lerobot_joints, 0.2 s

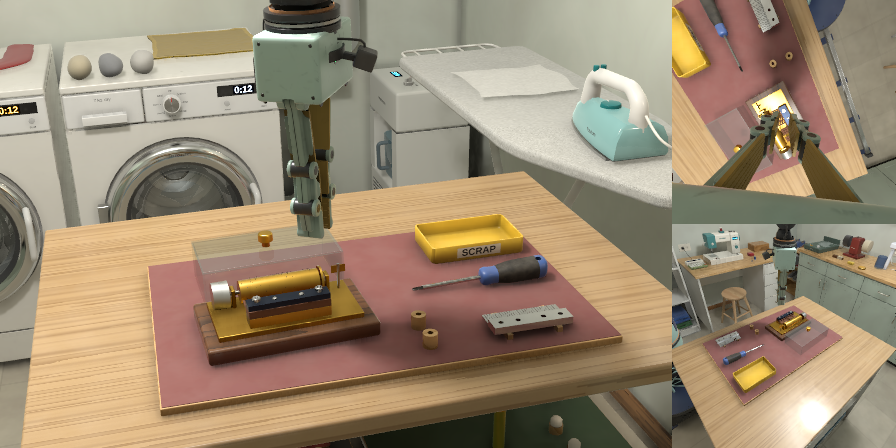R joints 40 32 106 0 43 171, 584 -474 184, -1 0 -100, 52 86 0, 20. Torso joints 145. Camera 755 580 652, -17 -90 -41, -98 20 -3
{"j1.pos": 40.5, "j2.pos": 32.1, "j3.pos": 105.6, "j4.pos": -0.3, "j5.pos": 43.0, "j6.pos": 170.8, "grip.pos": 11, "t1.pos": 145.2}

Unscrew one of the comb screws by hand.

{"j1.pos": 40.7, "j2.pos": 34.1, "j3.pos": 107.3, "j4.pos": 0.3, "j5.pos": 38.8, "j6.pos": 170.1, "grip.pos": 11, "t1.pos": 145.2}
